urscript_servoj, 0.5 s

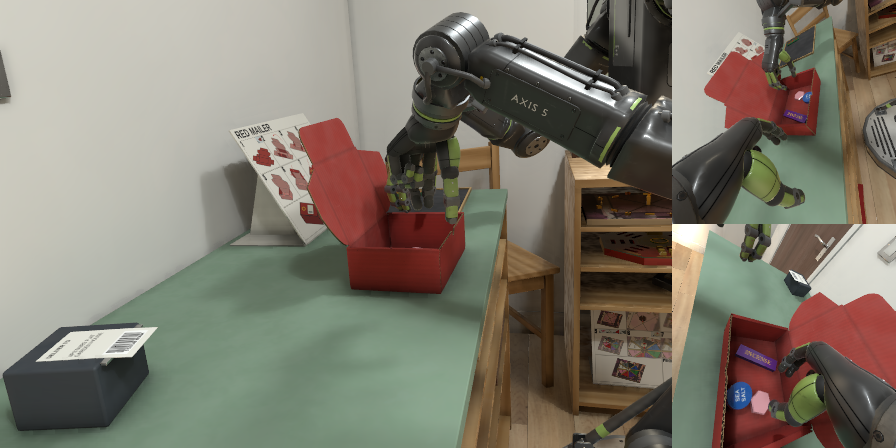R joints 37 16 -48 107 37 -79 7, 446 21 897, 2 0 -100, 63 77 1, 43, tips 15 18 124, 23 76 125, 6 76 125, -10 40 66, -21 39 60. L joints 8 51 6 117 82 -89 -34, 379 296 953, -1 -1 -100, -50 87 0, 77, tips 14 -1 124, 24 -93 126, 7 -93 125, -10 -41 66, -21 -39 60. Torso joints 452. Base. Camera 293 1042 1132, 28 -93 -25, -96 -27 -10
servoj([0.6539, 0.2866, -0.8437, 1.8660, 0.6403, -1.3844, 0.1287]) # right
rq_move(141) # right
set_thumb([0.015, 0.018, 0.124]) # right
set_index([0.023, 0.076, 0.125]) # right
set_middle([0.006, 0.076, 0.125]) # right
set_ring([-0.010, 0.040, 0.066]) # right
set_little([-0.021, 0.039, 0.060]) # right
servoj([0.1441, 0.8962, 0.0977, 2.0456, 1.4362, -1.5531, -0.5901]) # left
rq_move(50) # left
set_thumb([0.014, -0.001, 0.124]) # left
set_index([0.024, -0.093, 0.126]) # left
set_middle([0.007, -0.093, 0.125]) # left
set_ring([-0.010, -0.041, 0.066]) # left
set_little([-0.021, -0.039, 0.060]) # left
set_torso([0.452])
set_base([0.000, 0.000, 0.0000])

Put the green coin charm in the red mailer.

servoj([0.6050, 0.4130, -0.7067, 2.1505, 0.5316, -1.6439, 0.4621]) # right
rq_move(140) # right
servoj([0.1445, 0.8964, 0.0973, 2.0443, 1.4360, -1.5531, -0.5909]) # left
set_thumb([0.015, 0.000, 0.124]) # left
set_ring([-0.010, -0.041, 0.065]) # left
set_base([0.000, 0.000, -0.0001])
